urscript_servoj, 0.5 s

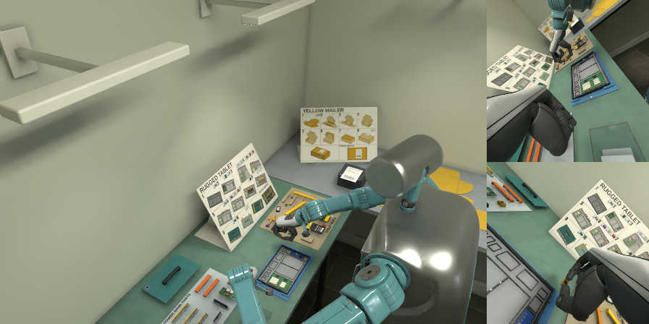R joints 49 27 -61 115 13 -89 61, 492 -84 49, 8 1 -100, 100 6 8, 5, tips 18 33 107, 18 59 108, 7 45 63. L joints 62 62 -65 110 87 -54 -25, 457 220 71, 0 0 -100, -43 90 0, 0, tips 21 -44 80, 18 -48 125, 6 -43 74. Torso joints 292. Base. Camera 14 922 1145, 46 -70 -55, -84 -54 -2
servoj([0.8496, 0.4709, -1.0650, 2.0143, 0.2305, -1.5503, 1.0731]) # right
rq_move(243) # right
set_thumb([0.018, 0.033, 0.107]) # right
set_index([0.018, 0.059, 0.108]) # right
set_middle([0.007, 0.045, 0.063]) # right
servoj([1.0777, 1.0875, -1.1370, 1.9194, 1.5213, -0.9406, -0.4427]) # left
rq_move(255) # left
set_thumb([0.021, -0.044, 0.080]) # left
set_index([0.018, -0.048, 0.125]) # left
set_middle([0.006, -0.043, 0.074]) # left
set_torso([0.292])
set_base([0.000, 0.000, 0.0000])

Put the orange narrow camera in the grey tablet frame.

servoj([0.9091, 0.0467, -1.2147, 1.7192, 0.0685, -1.6789, 1.2074]) # right
rq_move(255) # right
set_thumb([0.018, 0.038, 0.103]) # right
set_index([0.019, 0.053, 0.105]) # right
servoj([1.0787, 1.0882, -1.1362, 1.9204, 1.5226, -0.9412, -0.4424]) # left
set_thumb([0.021, -0.044, 0.081]) # left
set_index([0.017, -0.048, 0.125]) # left
